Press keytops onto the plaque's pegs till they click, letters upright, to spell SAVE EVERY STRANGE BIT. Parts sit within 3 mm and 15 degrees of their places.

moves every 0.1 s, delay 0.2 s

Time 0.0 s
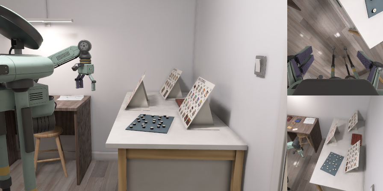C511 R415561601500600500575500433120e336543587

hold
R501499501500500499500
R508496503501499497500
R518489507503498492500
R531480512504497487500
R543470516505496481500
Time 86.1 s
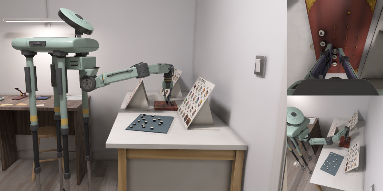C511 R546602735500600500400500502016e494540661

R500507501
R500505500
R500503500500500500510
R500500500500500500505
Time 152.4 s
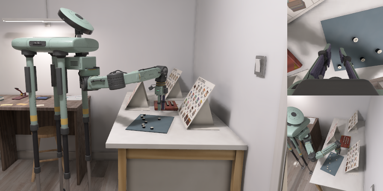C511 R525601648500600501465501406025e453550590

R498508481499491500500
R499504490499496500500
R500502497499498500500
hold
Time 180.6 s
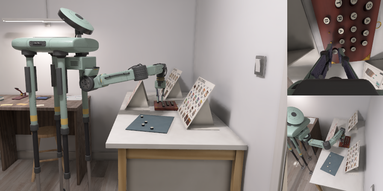C511 R529601730500600499600500491016e493541648

R497503510
R499501503500499500500
hold
hold
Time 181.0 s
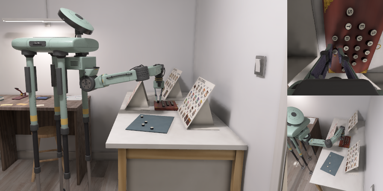C511 R528602736500600500600500498016e494543652

R500500500
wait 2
R500505500
R500509501500501500500
R500511501
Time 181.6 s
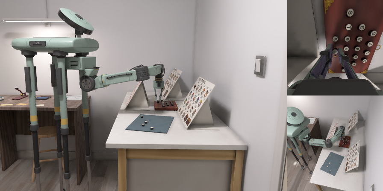C511 R528602736500600500600500498016e494543652

R500509500
R500506500
R500504500500500500510
R500501500500500500505
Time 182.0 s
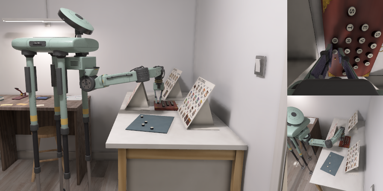C511 R528606736500600500600500497016e494545652

R500499500
R501494500
R500490500500500500487
R500491500
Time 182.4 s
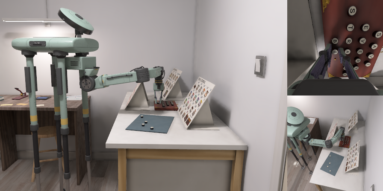C511 R528605736500600500600500497021e494545652

hold
R500500500
R500502500
R500502500
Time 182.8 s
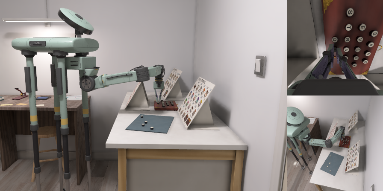C511 R528603736500600500600500497007e494544652

R500504500e499498498
R500512500
R500518500
R500517500
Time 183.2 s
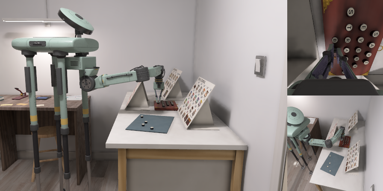C511 R528605736500600500600500497007e494544652

R500517500
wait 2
R500503500
R500490499500501501500
R499482491500505500500e496488491
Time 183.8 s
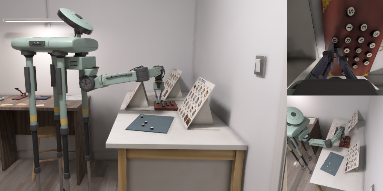C511 R528605736500600500600499497007e494544652

R499480479500511499517e494485482
R500486463500521500500e490487467
R499493450501529501500e486490455
R498496439500536500500e480491446
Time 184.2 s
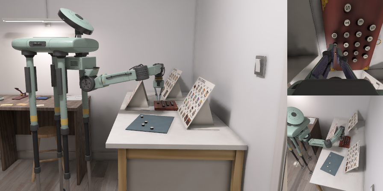C511 R527598728500600500598500480014e492540645

R496498433500540500500e475491444
R494500431500541501500e469490444
R492500430500541501500e465491447
R491500431499541501500e462491451
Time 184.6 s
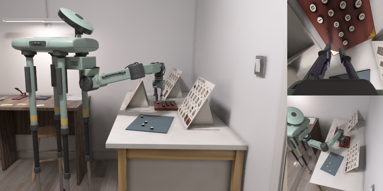C511 R526597705501600500578500438024e481536622

R489500432499541501500e459491455
R488500431500541501500e455491458
R487500434500540500500e453492462
R485500432499541501500e453505462
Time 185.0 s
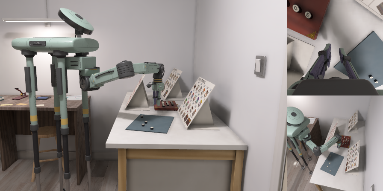C511 R521597676500600500530500405024e463532602

R483500433499541501500e453511465
R482501435500540501500e451504472
R481501434500541500500e447496477
R479503434499541500500e447494482
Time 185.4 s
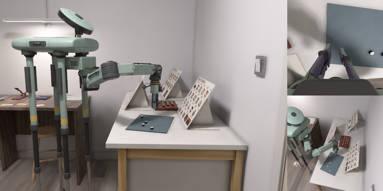C511 R514597648500600500471500404024e442534588

R477507435499540501500e450497486
R477512439500538501500e453500489
R479515446500534500500e460502492
R482515456499528500500
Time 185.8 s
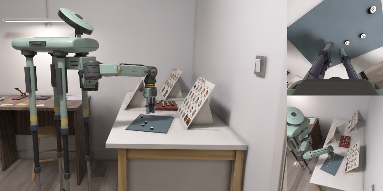C511 R505599620500600500423500437024e420533581

R487512469499520500500
R492508482500512500500
R496504491500505501500
R499502496499502501500
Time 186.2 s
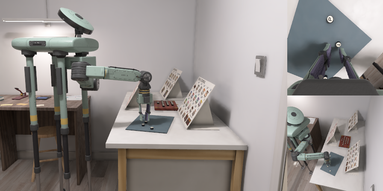C511 R498605604501600500405501469024e410535580

hold
hold
hold
hold
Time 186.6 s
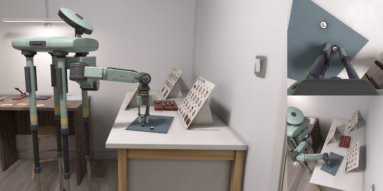C511 R497606602500600500404500472024e410535580

R500505500
R500510500
R500512500
R500511501500500500489
R499507500
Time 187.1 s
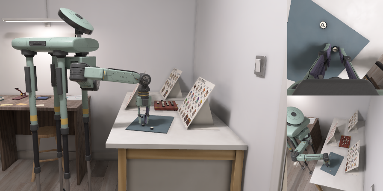C511 R497608602500600500404500472024e410536579

hold
R500500500
R500498501501500499492
R500492500501500500492e498494502
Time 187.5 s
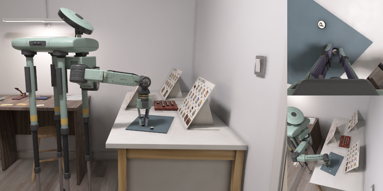C511 R497611602500600500404500472017e410537579

R501485501500499500492e500490503
R505480508499494500500e506488504
R509479519500487500500
R516481535500476500500
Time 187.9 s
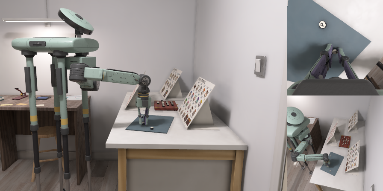C511 R497606603500600500404500471016e411534580

R521486548500468500500e536499505
R525492560500460500500e548501509
R526496565500456500500e553504512
R524499569500454500500e556507516
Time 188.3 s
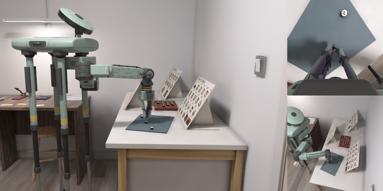C511 R506599622500600500427500432016e425533582

R522500568500455500500e555507520
R521500569501455500500e555507525
R519500569501455500500e553508529
R517500570501454500500e552508534
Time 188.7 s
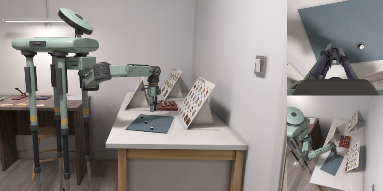C511 R515599647500600499477499403016e449535591

R515500570501455499500e550508539
R513500572501454499500e548508544
R511500572500454499500e545508549
R509500573500454499500e541508552
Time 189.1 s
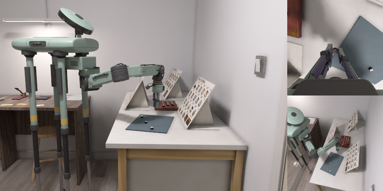C511 R522599676499600500542500409016e471539607

R507501571501455499500e536508554
R505504568501457500500e530509553
R504506561501462500500e524509551
R502506549501469499500e517509541
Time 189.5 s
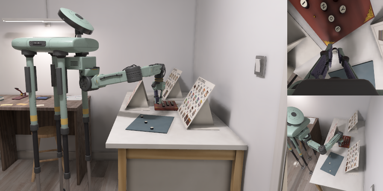C511 R526599707500600500589500455016e487542630

R501505536501477499500e511506531
R501504521501486499500
R501502509500494500500
R501501503500498500500
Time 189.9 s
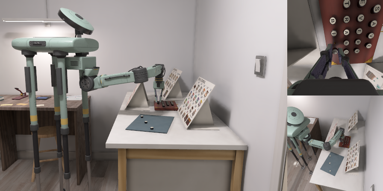C511 R527601726500600500600500494016e492545643

hold
hold
hold
hold
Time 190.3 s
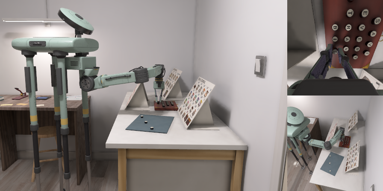C511 R527602727500600500600500498016e493545644

R500505499500505500500
R500510499500510500500
R500512499500508500500
R500511500500503500510
R499506500500500500505
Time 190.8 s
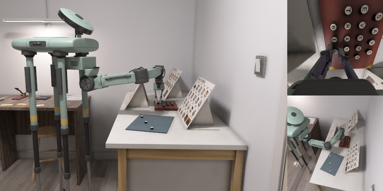C511 R527605727500600500599500489016e493546644

R499501500
R500493500
R500489500500500500487
R500491500
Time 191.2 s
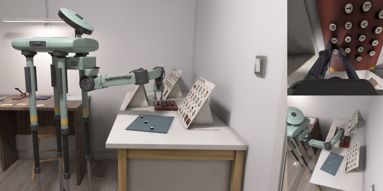C511 R527605727500600500599500488021e493547644

hold
hold
R500501500
R500502500
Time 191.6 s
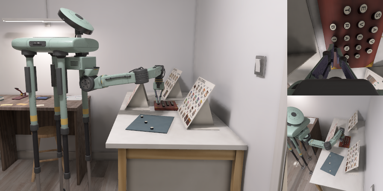C511 R527603727500600500599500488007e493546644

R500505500
R500512500e500502499
R500518500
R500518500
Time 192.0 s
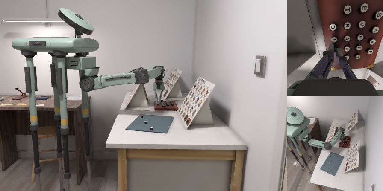C511 R527605727500600500599500488007e493546644

hold
hold
R501497500
R501477500500500501540
R504461502500500500540e497480504
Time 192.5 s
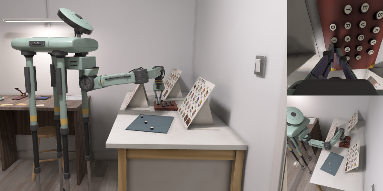C511 R527605727500600500599500488006e493546644

R506455504500500499540e497476509
R512459508500500500540e499479517
R518461511500500500536e500483522
R521463512e500484526
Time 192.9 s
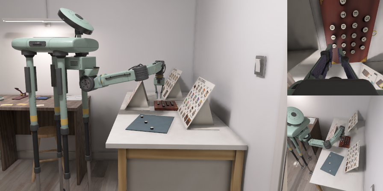C511 R529590728500600500599500488023e492538648

R521465513e499485528
R518471511
R514478508
R509487505
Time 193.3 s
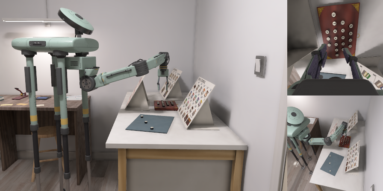C511 R538575733500600500599500488055e492532659

R505494502
hold
hold
hold
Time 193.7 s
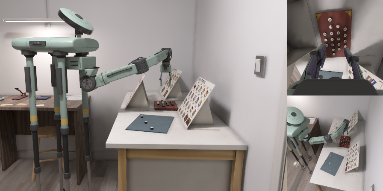C511 R541570735500600500599500488055e492531663

hold
hold
hold
hold
